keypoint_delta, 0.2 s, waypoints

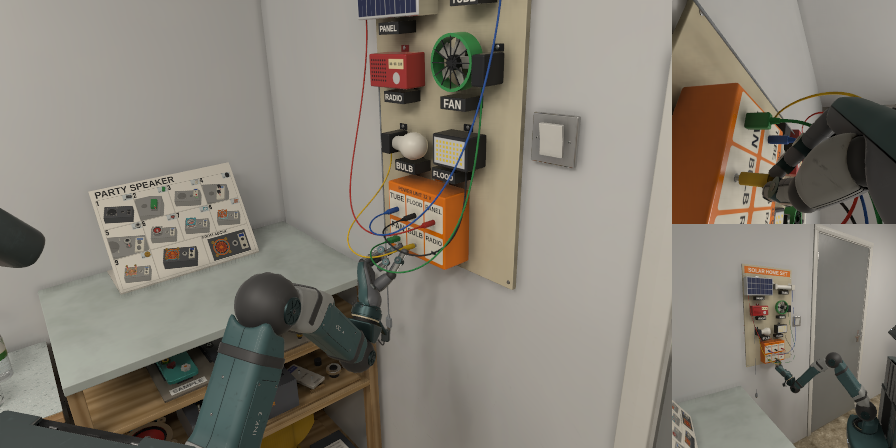R 103 471 1039, 80 -56 20, -54 -54 65, 0, tips 13 38 125, 16 55 126, 6 45 64. Base. Camera 1454, -3 36 93, 100 7 0

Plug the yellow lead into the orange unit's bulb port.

R504501503502502500502502500t502513496i502486495m500501499 B500500500
